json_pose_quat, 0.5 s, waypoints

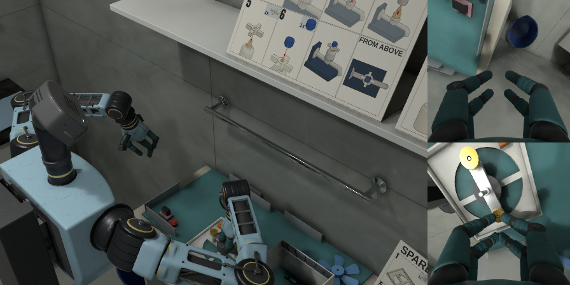R 417 -212 66, 1 1 -100, 92 -38 1, 6, tips 18 -11 130, 19 11 130, -19 5 128, -19 -5 128. L 446 235 180, 33 0 -94, -36 93 -13, 20, tips 18 18 131, 19 -18 131, -19 -17 131, -19 18 131. Camera -334 -983 1264, 53 60 -60, 72 -69 -5
{"right": {"position": [0.417, -0.212, 0.066], "rotation": [0.001, -0.832, -0.555, -0.007], "gripper": 0.006, "thumb": [0.018, -0.011, 0.130], "index": [0.019, 0.011, 0.130], "middle": [-0.019, 0.005, 0.128], "ring": [-0.019, -0.005, 0.128]}, "left": {"position": [0.446, 0.235, 0.180], "rotation": [0.167, -0.189, 0.967, -0.033], "gripper": 0.020, "thumb": [0.018, 0.018, 0.131], "index": [0.019, -0.018, 0.131], "middle": [-0.019, -0.017, 0.131], "ring": [-0.019, 0.018, 0.131]}}

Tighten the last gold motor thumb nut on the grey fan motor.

{"right": {"position": [0.415, -0.212, 0.059], "rotation": [-0.001, -0.857, -0.516, -0.001], "gripper": 0.000, "thumb": [0.018, 0.009, 0.119], "index": [0.019, -0.021, 0.111], "middle": [-0.019, -0.021, 0.111], "ring": [-0.019, 0.021, 0.111]}, "left": {"position": [0.447, 0.235, 0.180], "thumb": [0.019, 0.018, 0.131]}}
